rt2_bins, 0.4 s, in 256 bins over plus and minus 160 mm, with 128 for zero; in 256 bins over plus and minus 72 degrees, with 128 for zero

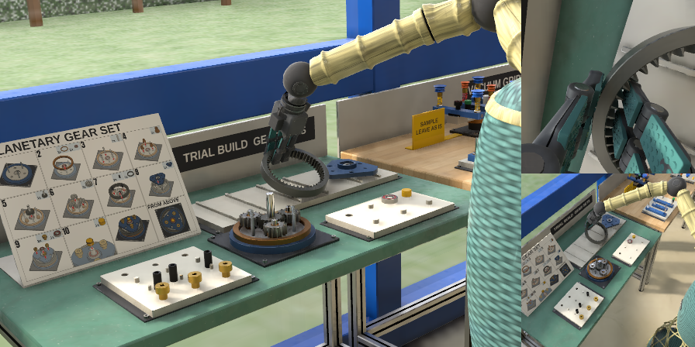R 923 -452 109, 45 -13 -88, -85 23 -47, 22. Camera -224 1076 615, 59 -75 -28, -79 -61 -6

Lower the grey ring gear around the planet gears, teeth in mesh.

0 108 133 154 122 105 129 255
